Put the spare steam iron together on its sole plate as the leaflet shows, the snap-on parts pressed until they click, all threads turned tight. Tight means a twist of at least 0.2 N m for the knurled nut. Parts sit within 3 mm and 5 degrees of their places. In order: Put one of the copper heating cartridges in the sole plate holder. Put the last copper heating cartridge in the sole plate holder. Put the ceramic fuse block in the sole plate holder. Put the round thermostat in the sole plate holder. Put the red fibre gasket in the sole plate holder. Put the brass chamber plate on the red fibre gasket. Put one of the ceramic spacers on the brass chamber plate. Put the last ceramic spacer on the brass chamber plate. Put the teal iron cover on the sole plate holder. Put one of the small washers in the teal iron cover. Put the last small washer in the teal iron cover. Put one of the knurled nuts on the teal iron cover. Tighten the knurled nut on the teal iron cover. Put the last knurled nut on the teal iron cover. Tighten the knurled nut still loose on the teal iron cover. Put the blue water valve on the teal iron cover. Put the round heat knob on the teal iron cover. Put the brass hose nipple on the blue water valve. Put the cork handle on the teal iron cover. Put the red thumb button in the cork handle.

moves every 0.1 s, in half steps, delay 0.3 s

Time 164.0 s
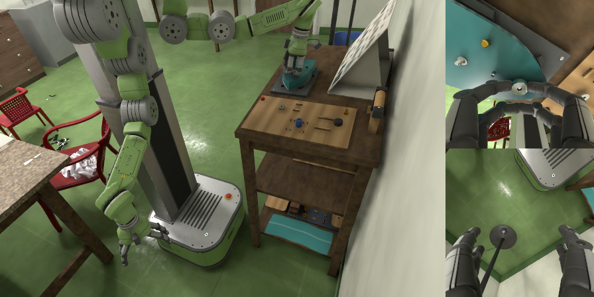C542 R410700358500600500590500544126t518426647i518574647m482574647r482426647e417618433 L550642506478597499498498400019t518517630i518482631m482494627r482505627e487587508

hold
Lm500521480
Lt500484490i500525484m500514488r500486487
L495498502503498499500t500496498i500507497m500501498r500499498
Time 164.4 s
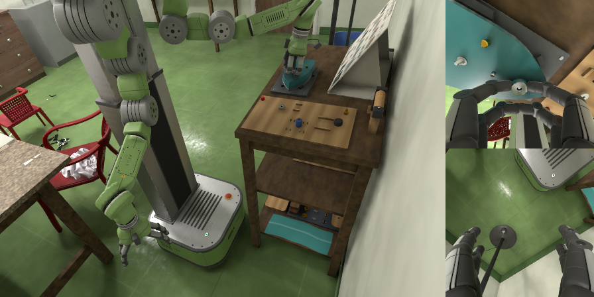C542 R410700358500600500590500543126t518426647i518574647m482574647r482426647e417618433 L550641506477597498498498400018t518516631i518482631m482494626r482505627e487587508

L492498503503496499500t500501500i500500501m500496501r500504501
L493498501503494499500t500501500i500499500m500494501r500505501
L494498499503486499500t500501500i500499500m500494501r500505501
L497500496500468500500t500501499i500498499r500504500
L498500495500450500500t500505499i500495499m500491501r500510501
L501498494500440500500i500494498m500491502r500511502
